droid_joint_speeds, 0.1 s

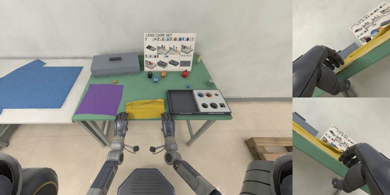R joints -49 -18 13 77 -127 -44 139, 457 -109 825, 82 4 -57, 57 4 82, 45, tips 15 19 124, 21 79 126, 4 79 126, -13 75 122, -28 77 110. L joints 1 -20 -12 80 12 32 -14, 458 128 833, 82 -5 -58, -57 3 -82, 42, tips 15 -19 124, 21 -76 125, 4 -76 125, -13 -76 122, -28 -78 109. Torso joints 644. Base. Head 0 52. Camera 107 0 1499, 62 0 -78, 0 -100 0

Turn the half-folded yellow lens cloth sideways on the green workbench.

[0.01, -0.01, -0.03, 0.02, 0.03, -0.01, -0.03, 0.60, 0.000, 0.000, 0.000, 0.000, 0.000, 0.000, 0.000, -0.010, 0.005, 0.000, 0.000, 0.000, 0.000, 0.000, 0.000, 0.00, -0.03, 0.00, 0.04, 0.00, -0.01, -0.01, 0.60, 0.000, 0.000, 0.000, 0.000, 0.000, 0.000, 0.000, 0.000, 0.000, 0.000, 0.009, 0.000, 0.000, 0.000, 0.000, 0.000, 0.000, 0.000, 0.00, 0.00, 0.00]
